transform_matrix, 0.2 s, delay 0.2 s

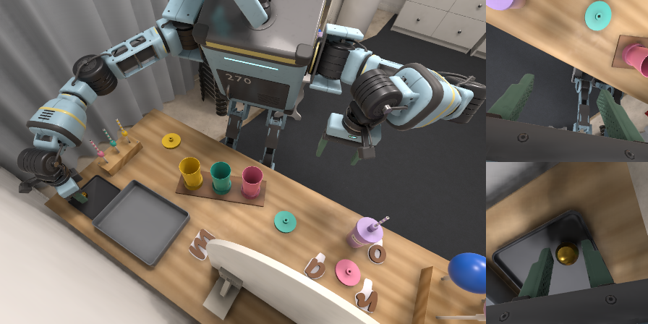R 616 -458 30, 0 0 -100, -50 -86 0, 37. L 388 300 292, 0 1 -100, 0 -100 -1, 80. Base. Camera 814 147 814, -53 -12 -84, -28 96 4
right matrix: 0.865 -0.502 0.000 0.616 -0.502 -0.865 -0.004 -0.458 0.003 0.004 -1.000 0.030; gripper: 0.037
left matrix: 1.000 0.000 -0.003 0.388 0.000 -1.000 0.006 0.300 -0.003 -0.006 -1.000 0.292; gripper: 0.080
base: 0.000 0.000 0.000

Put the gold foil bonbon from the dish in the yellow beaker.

right matrix: 0.865 -0.501 0.002 0.616 -0.501 -0.865 -0.005 -0.457 0.004 0.004 -1.000 0.026; gripper: 0.027
left matrix: 1.000 0.000 -0.003 0.388 0.000 -1.000 0.005 0.301 -0.003 -0.005 -1.000 0.292
